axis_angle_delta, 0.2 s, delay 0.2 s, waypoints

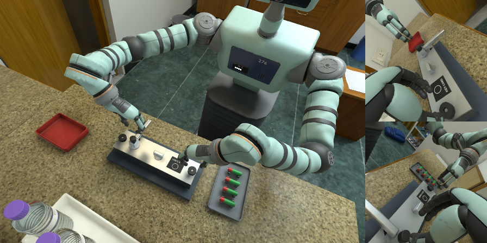R 613 -209 162, 0 0 -100, -11 99 0, 30, tips 13 18 104, 20 59 105, 5 61 105. L 597 5 125, 0 0 -100, -29 96 0, 34, tips 13 -16 105, 20 -63 105, 5 -63 105. Base. Camera 852 72 646, -56 -27 -79, -52 85 8

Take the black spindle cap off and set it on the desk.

right position: 0.5 0.1 -1.3; rotation: 0.10 -0.44 -0.90 0.7; gripper: 2.9; thumb: -0.1 0.1 0.0; index: 0.0 0.1 0.0; middle: 0.0 -0.1 0.0
left position: 0.0 0.0 0.0; gripper: 3.4; thumb: 0.0 0.1 0.0; index: 0.0 0.0 0.0; middle: 0.0 0.0 0.0
base: 0.0 0.0 0.0
